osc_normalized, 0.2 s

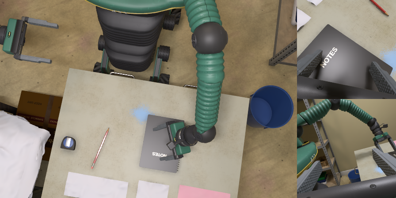R 378 -196 282, -2 100 -7, 100 2 -5, 110. L 631 226 54, 21 -49 -85, -92 -39 0, 104. Camera 680 186 1346, -16 -3 -99, -18 98 0

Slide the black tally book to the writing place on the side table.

[0.000, 0.000, 0.000, 0.000, 0.000, 0.000, -1.00, 0.014, -0.001, -0.035, 0.000, 0.000, 0.000, -0.89]
